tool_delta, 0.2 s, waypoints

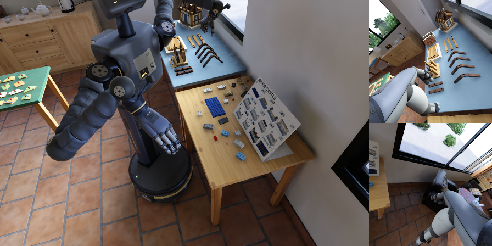R -120 576 465, 0 100 0, 84 0 -55, 96, tips 15 -12 123, 21 106 124, 4 106 125, -13 107 122, -28 104 102. L 110 681 1475, 0 100 0, 54 0 -84, 57, tips 15 -11 124, 24 -82 126, 6 -83 125, -10 -40 66, -21 -39 60. Base. Camera 1075, -6 73 68, 100 8 0

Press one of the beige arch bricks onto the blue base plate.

R499500501500500500500 L500499500500501500499t500500500i500500500m500501500r500500500l501500499 B500500459
